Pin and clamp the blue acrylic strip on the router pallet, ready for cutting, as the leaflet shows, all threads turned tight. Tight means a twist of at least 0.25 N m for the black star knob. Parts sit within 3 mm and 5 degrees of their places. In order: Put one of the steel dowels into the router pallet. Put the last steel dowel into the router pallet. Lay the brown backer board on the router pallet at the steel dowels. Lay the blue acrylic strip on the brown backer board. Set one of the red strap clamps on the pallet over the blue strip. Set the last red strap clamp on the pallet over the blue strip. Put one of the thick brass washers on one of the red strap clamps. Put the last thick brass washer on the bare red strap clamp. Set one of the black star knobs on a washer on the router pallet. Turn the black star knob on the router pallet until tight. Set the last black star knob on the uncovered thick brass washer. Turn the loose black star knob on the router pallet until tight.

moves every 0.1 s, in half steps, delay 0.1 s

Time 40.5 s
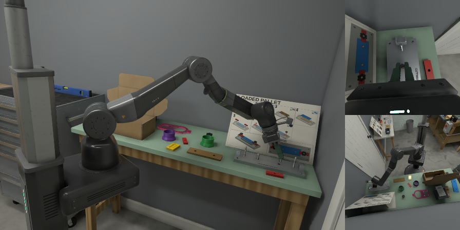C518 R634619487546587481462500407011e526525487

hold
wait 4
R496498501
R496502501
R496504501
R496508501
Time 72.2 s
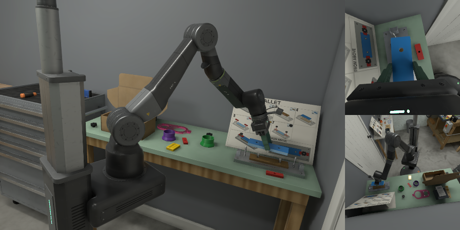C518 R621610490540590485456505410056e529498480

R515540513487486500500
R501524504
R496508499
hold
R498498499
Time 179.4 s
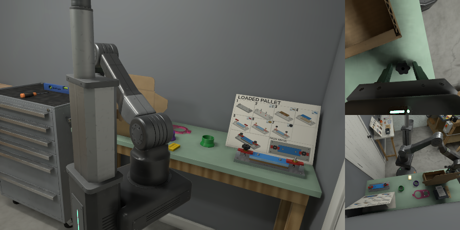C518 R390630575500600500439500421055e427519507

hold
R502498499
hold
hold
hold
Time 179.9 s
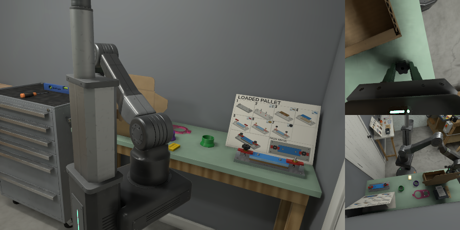C518 R390630575500600500439500421036e427520507

hold
R505462497501500502490
R507424496500500506500
R519396493502500513500
R535392488502502520500
R554392481500502519500
R570404476498502514500
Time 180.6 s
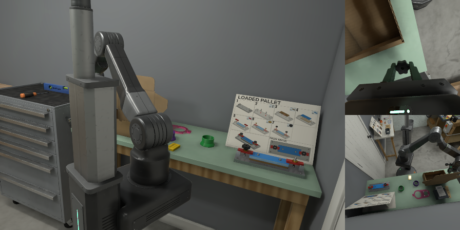C518 R394611574491600502439496421036e436505501

R587424470497504510500
R601440464494504505500
R611458459492504500500
R614470456490504497500
R617480454489504496500
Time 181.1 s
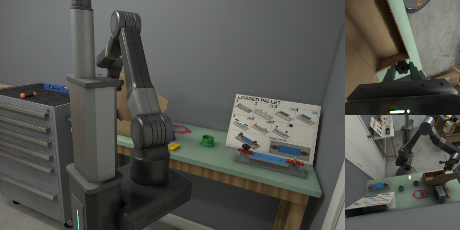C518 R417591565483599499437488423036e456487490

R619486455489506496500
R620494455489508495500
R620496455487508494500
R619498455487508494500
R619502455487510496500
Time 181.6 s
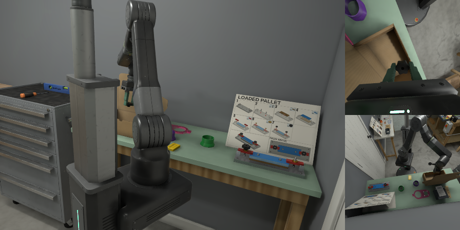C518 R449588554485598490432483429036e470479482

R620504457489512496500
R620504457489512496500
R620504457489514496500
R620506457489514496500
R620506457489516496500
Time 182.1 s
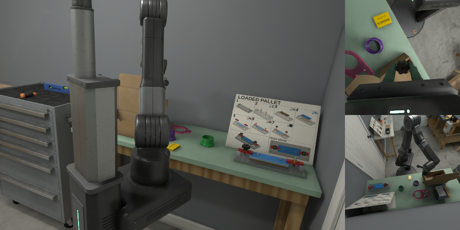C518 R480589542485597482424477439036e482476478

R620506457490516497500
R618508457492516498500
R618508457492518498500
R619508459492518498500
R619510459494518498500
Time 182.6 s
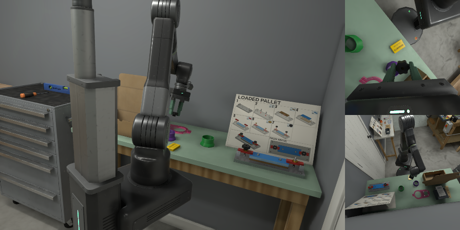C518 R512591531483596477416473453036e494476477

R618510457496518499500
R618508457498518499500
R619508459499518498500
R619510459499518496500
R617512459501516496500
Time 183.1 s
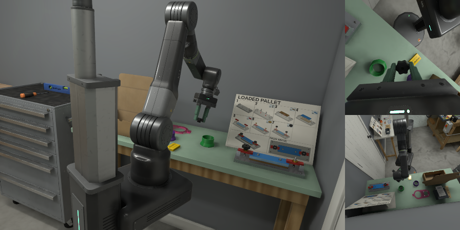C518 R543593520479595477409472469036e509478478

R617510459503514497500
R618512457504514495500
R620512457504514493500
R620512457504512493500
R618512457507510492500
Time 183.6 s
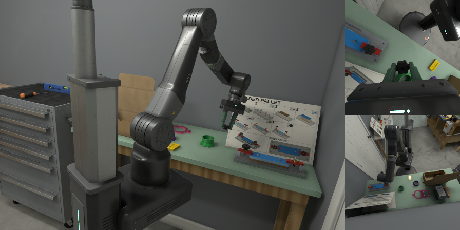C518 R574596509479596483405476481036e525483477

R618514457507510490500
R618514457507508490500
R619516459505506489500
R620518457506506487500
R618520457508504488500
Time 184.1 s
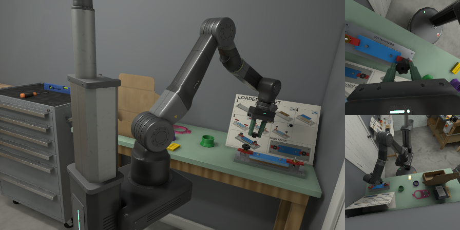C518 R609600496486599492402485489036e546493473

R616522456508502488500
R616524456507500485500
R613524459507498485500
R597524465506496487500
R575524473505496491500
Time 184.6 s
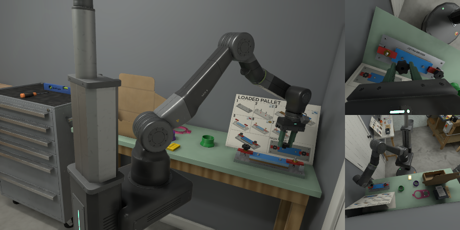C518 R637605485495600498401495489036e560502470

R542522486502498494500
R514518496
R500510500
R498502501501500498500
hold
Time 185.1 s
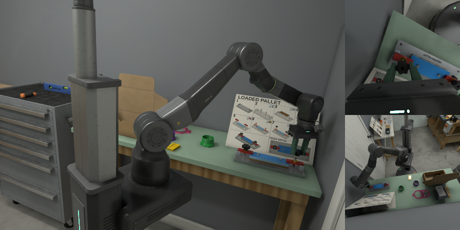C518 R648611482500600500401500487036e566509468

hold
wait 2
R494498500
hold
R494498500
hold
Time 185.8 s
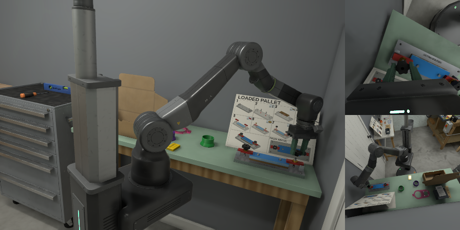C518 R647611482500600500401500487036e566508468

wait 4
R498498499
R498502499
R498506499
R498508499
R498508499
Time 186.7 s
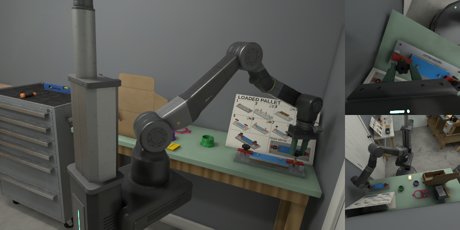C518 R647612482500600500401500487036e567509468

R496508499
R496508499
R498510501
R498510501
R498508499
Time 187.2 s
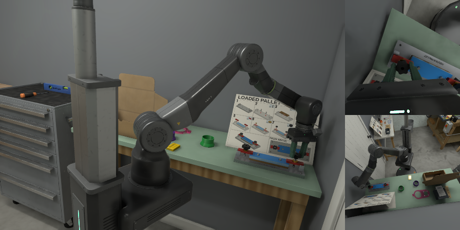C518 R647615482500600500401500487036e567510468

R498506499
hold
hold
R498500501500526500500
R498500501500554500500
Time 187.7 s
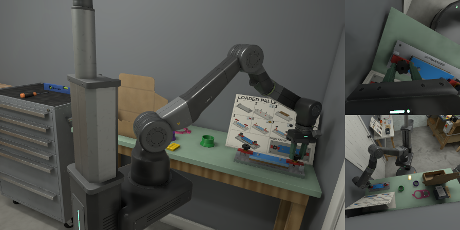C518 R647616481500600500401500487036e568511469

R498500501500582500500
R498500501500602500500
R498500501500610500500
R498500501500612500500
R498500501500612500500
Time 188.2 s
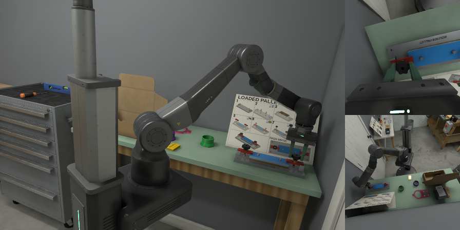C518 R647616481500600500419500559036e568511469

R498500501500612500500
R498500501500614500500
R498500501500614500500
R498500501500612500500
R498498501500612500500
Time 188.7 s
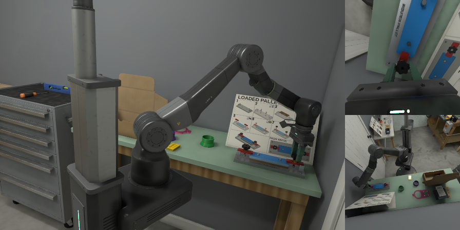C518 R647616482500600500510500600036e568510469

R498498501500614500500
R498498501500612500500
R499498502500612500500
R499498502500612500500
R499498502500612500500
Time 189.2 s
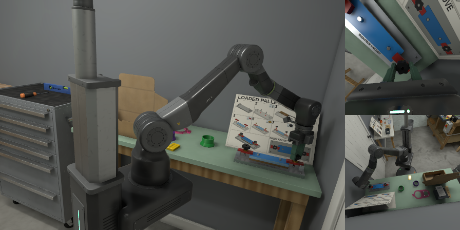C518 R647616482500600500595500532036e568511469

R499498502500612500500
R499498502500612500500
R499498502500608500511
R499496502500590500500
R499496502500564500500
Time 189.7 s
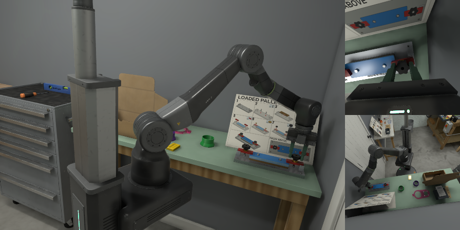C518 R647616482500600500582500443036e568511469

R498498499500512500500
R496498499500460500500
R496498499500422500500
R498496499500400500500
R498498499500390500500
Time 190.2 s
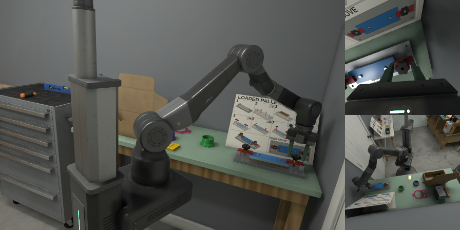C518 R647616482500600500584500446047e568511469

R496498499500388500500
R496498499500388500500
R498498501500390500500
R498498501500390500500
R498498499500388500500
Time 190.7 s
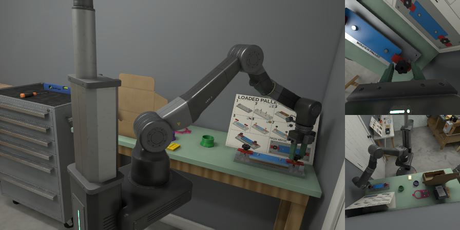C518 R647616482500600500589500545047e568511469

R496498499500388500500
R496498499500388500500
R498498501500388500500
R498498499500390500500
R498498499500390500500
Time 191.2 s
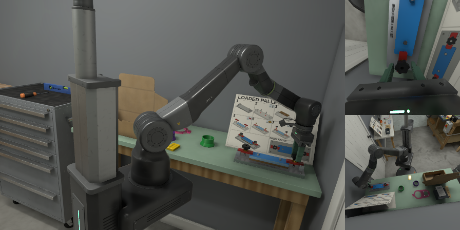C518 R647616482500600500506500600047e568511469

R496498499500388500500
R496498501500388500500
R498498501500390500500
R498498499500390500500
R498498499500388500500
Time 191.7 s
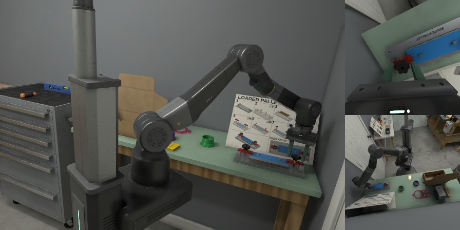C518 R647616482500600500412500548047e568511469

R498498499500388500500
R498498501500392500482
R496498501500410500500
R496496501501432498500
R498496499501462498500
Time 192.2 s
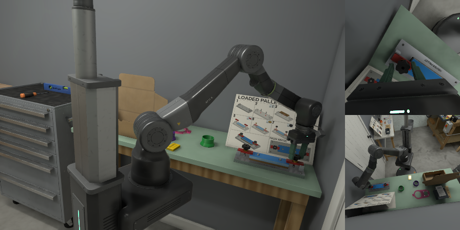C518 R647616482499600500409500458046e568511469

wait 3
R498498499500500500490
hold
hold
R498498499500526500500
R498498499500556500500
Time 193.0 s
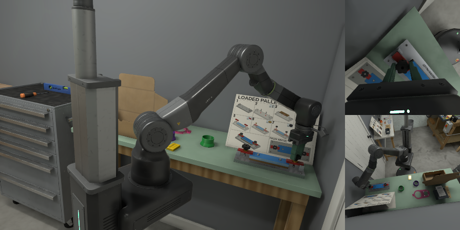C518 R647616482500600500415500448036e568511469

R498498499500582500500
R498498499500600500500
R498498499500610500500
R498498499498612499500
R498498499500610500500
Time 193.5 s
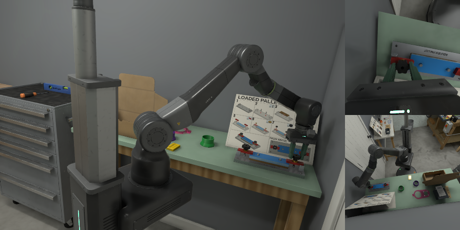C518 R647616482500600500403500522036e568511469

R498498499500610500500
R498498499500612500500
R498498499500612500500
R498498499500612500500
R496498501500612500500
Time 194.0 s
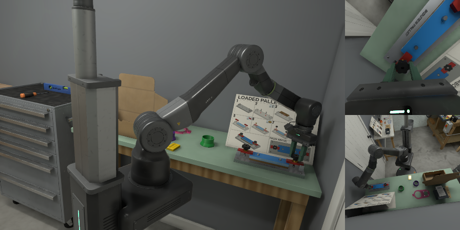C518 R647616482500600500470500595036e568511469

R496498501500612500500
R498498501500610500500
R498498501500610500500
R498498501500612500500
R498498501500612500500
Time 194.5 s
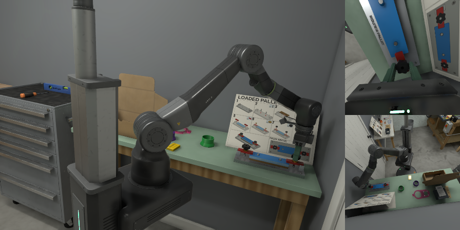C518 R647616481500600500574500568036e568511469

R498498501500612500500
R498498501500612500500
R498498501500612500500
R498498501500610500500
R498498501500608500511
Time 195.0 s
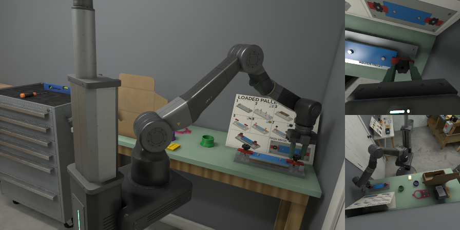C518 R647616481500600500598500480036e568511469

R499498502500592500500
R499498502500564500500
R499498502500512500500
R498498501500460500500
R496498499500422500500
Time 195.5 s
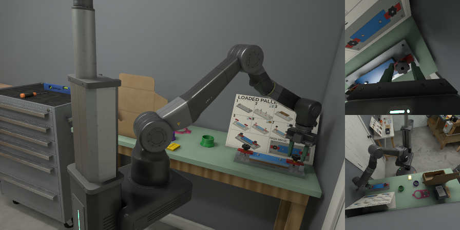C518 R647616482500600500567500425047e568511469

R496496499500400500500
R498498499500390500500
R498498501500388500500
R498498501500388500500
R498498499500388500500
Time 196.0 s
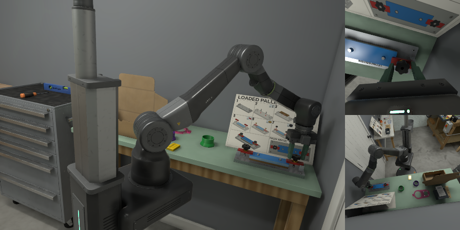C518 R647616482500600500600500505047e568511469

R498498499500390500500
R496498499500390500500
R496498499500388500500
R498498499500388500500
R498498501500390500500
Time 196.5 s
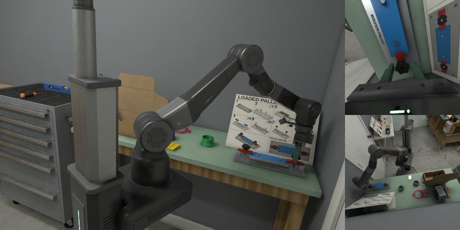C518 R647616482500600500546500589047e568510469

R498498501500390500500
R496498501500388500500
R496498499500388500500
R498498499500388500500
R498498499500390500500
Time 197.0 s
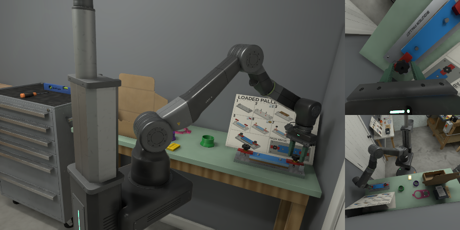C518 R647616482500600500447500585047e568511469

R498498499500390500500
R498496501500388500500
R498496501498388499500
R498498501501392498483
R496498499500410500500
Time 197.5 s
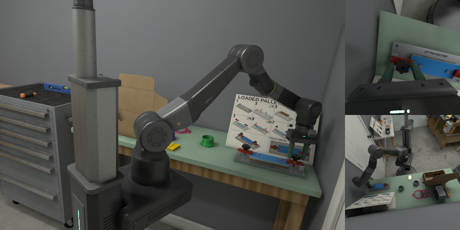C518 R647616482500600500400500498047e568511469

R497498497500432500500
R498498501500462500500
hold
hold
hold
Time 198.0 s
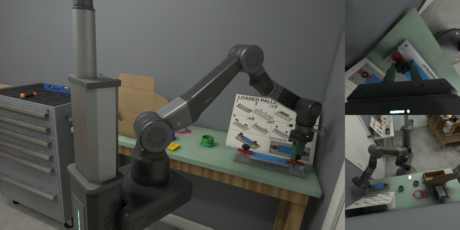C518 R647616482500600500414500448036e568511469

hold
R498498501501526498490
R498498501501554498500
R498498501500582500500
R498498501500600500500
R498498501501610498500
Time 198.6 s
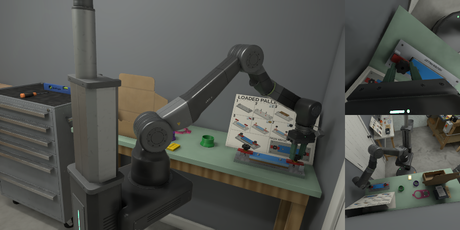C518 R647616482500600500402500482036e568511469

R498498501500612500500
R498498501500612500500
R498498501500612500500
R498498501500612500500
R498498501500612500500
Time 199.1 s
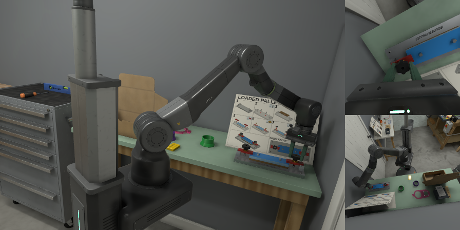C518 R647616482500600500442500581036e568511469

R498498501500612500500
R498498501500612500500
R498498501500612500500
R498498501500612500500
R498498501500610500500
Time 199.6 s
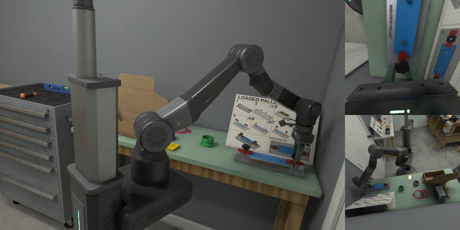C518 R647616482500600500541500591036e568511469

R498498501500610500500
R498498501500612500500
R498498501500612500500
R498498501500612500500
R498498501500612500500
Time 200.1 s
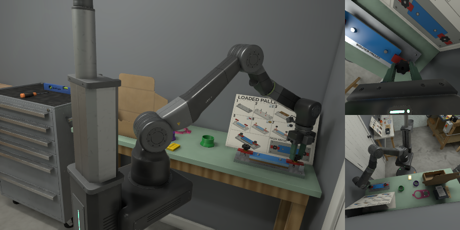C518 R647616482500600500598500522036e568511469

R498498501500612500500
R498498501500608500511
R498498501500590500500
R498498501500564500500
R498498501500512500500
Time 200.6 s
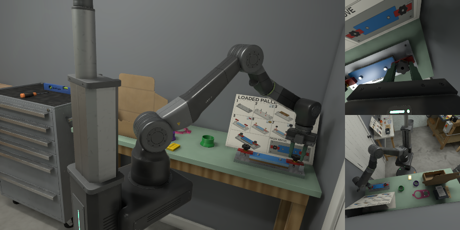C518 R647616482500600500569500427036e568511469

R498498501500460500500
R496498499500422500500
R497498497500400500500
R498498499500390500500
R498498499500388500500
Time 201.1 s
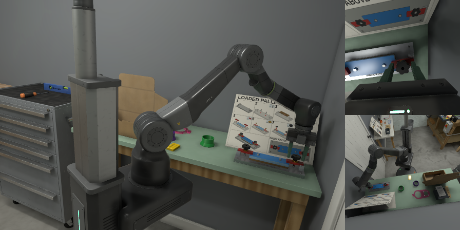C518 R647616482500600500593500464047e568511469

R498498501500388500500
R496498499500390500500
R496498499500390500500
R498498499500388500500
R498498501500388500500
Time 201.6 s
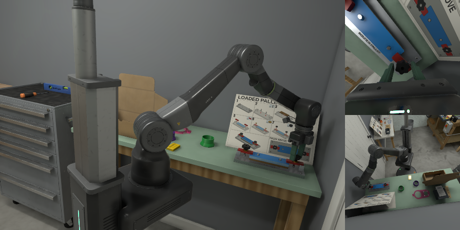C518 R647616482500600500571500570047e568511469

R498498501500388500500
R498498499500388500500
R498498499498390499500
R498498499498390499500
R496496501500388500500
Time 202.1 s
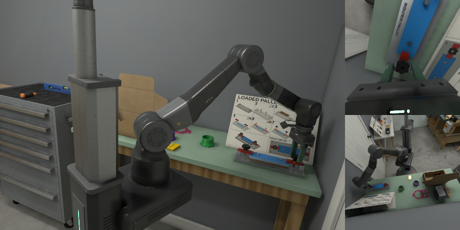C518 R647617482500600500486500599047e568511469

R496498499500388500500
R498498499500390500500
R498498501500390500500
R498498501500388500500
R498498501500388500500
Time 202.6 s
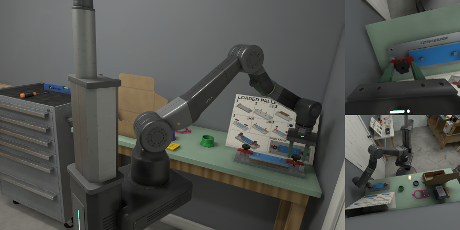C518 R647616482500600500408500539047e568511469

R498498499500392500483
R498498499500410500500
R498496499501432498500
R498498501501462498500
hold
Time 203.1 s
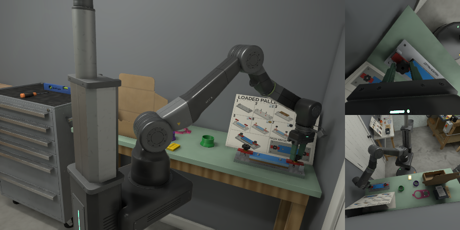C518 R647617482500600500412500453036e568511469

hold
hold
R498498499500500500490
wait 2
R498498501501526498500
R498498501501556498500
